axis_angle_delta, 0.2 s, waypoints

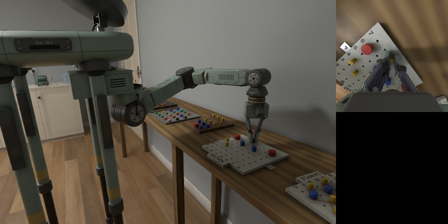R 663 -263 36, -1 0 -100, 78 -62 -1, 9. Base. Camera 6 -788 383, 44 86 -28, 88 -46 -4

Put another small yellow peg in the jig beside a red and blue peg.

position: 0.0 0.0 -0.1; rotation: 0.01 0.01 -1.00 0.5; gripper: 2.0
base: 0.0 0.0 0.0
